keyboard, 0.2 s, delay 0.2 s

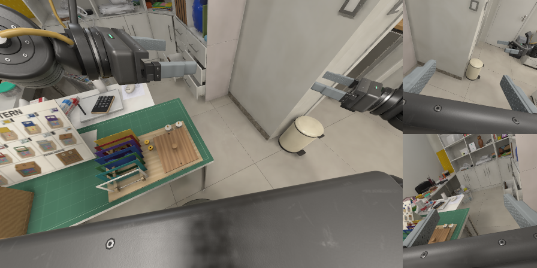R 371 251 361, -68 7 73, 73 15 67, 110. L -57 140 285, 77 29 57, 60 -2 -80, 110. Base. Head -9 57. Camera 634, 0 83 55, 100 0 0

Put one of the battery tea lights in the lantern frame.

R> d1 r1 B 2 0 3.5
